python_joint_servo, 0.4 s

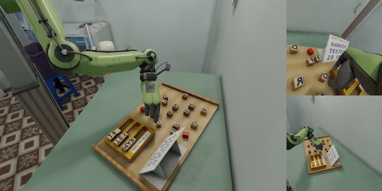R joints -5 40 81 -100 114, 285 -558 887, -11 -12 -99, -48 -86 16, 18, tips 15 24 124, 15 70 125, 6 43 74, -10 40 66. Torso joints 861. Base. Camera 46 -919 1361, 37 67 -64, 84 -54 -8
arm.servo_j([-0.096, 0.707, 1.420, -1.739, 1.988])
arm.gripper.move(0.018)
arm.move_thumb(0.015, 0.024, 0.124)
arm.move_index(0.015, 0.070, 0.125)
arm.move_middle(0.006, 0.043, 0.074)
arm.move_ring(-0.010, 0.040, 0.066)
torso.move(0.861)
base.move(0.000, 0.000, 0.000)

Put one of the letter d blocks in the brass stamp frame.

arm.servo_j([-0.059, 0.691, 1.334, -1.664, 1.964])
arm.gripper.move(0.017)
arm.move_ring(-0.010, 0.040, 0.065)
